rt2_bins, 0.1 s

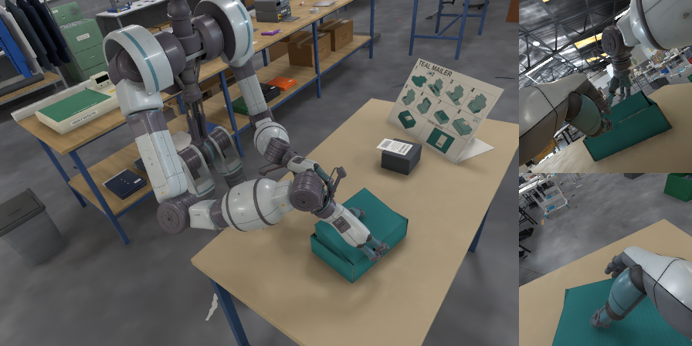R 740 -30 902, 11 71 -70, 82 -46 -34, 99, tips 21 -3 154, 30 118 155, 5 117 154. L 557 3 925, 71 -10 -70, -69 9 -72, 12, tips 21 -42 153, 30 -74 155, 6 -75 155. Base. Camera 1049 -662 1673, -61 52 -60, 73 67 -17

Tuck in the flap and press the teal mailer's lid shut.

0 128 128 126 124 120 128 43 128 128 128 128 128 128 128 128 128 125 128 140 128 128 128 222 128 129 128 128 128 128 128 127 128 128 128 128
